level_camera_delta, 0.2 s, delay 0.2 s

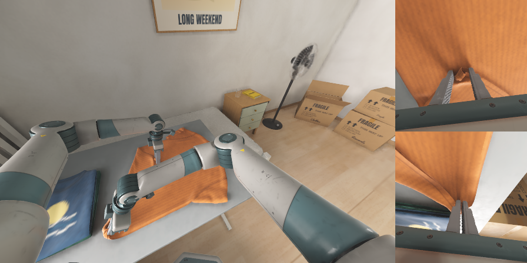R -330 617 142, -49 85 -20, 40 1 -92, 5. L -242 641 499, -15 99 -7, 40 0 -91, 39. Base. Camera 661, 0 65 76, 100 0 0

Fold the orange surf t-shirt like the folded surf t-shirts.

R500500500500500500498 L500500500500500500493 B500500500
